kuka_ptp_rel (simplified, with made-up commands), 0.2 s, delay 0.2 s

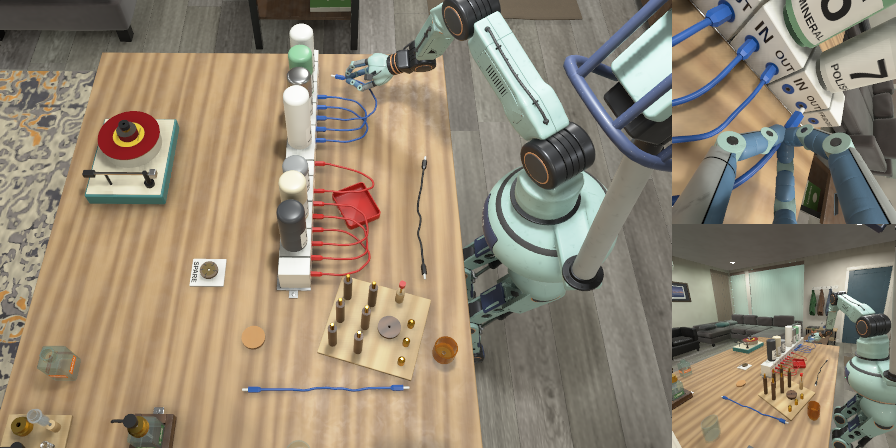R joints 59 56 96 -63 -47 89, 431 -503 86, 81 -19 -56, 7 -90 42, 0, tips 0 -6 145, 3 5 143, -8 7 145. Torso joints 285. Base. Camera 462 810 1469, 1 -50 -87, -100 0 0

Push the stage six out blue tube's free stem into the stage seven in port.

PTP_REL {A1 0.00, A2 3.27, A3 -4.92, A4 -4.08, A5 -1.62, A6 1.77}
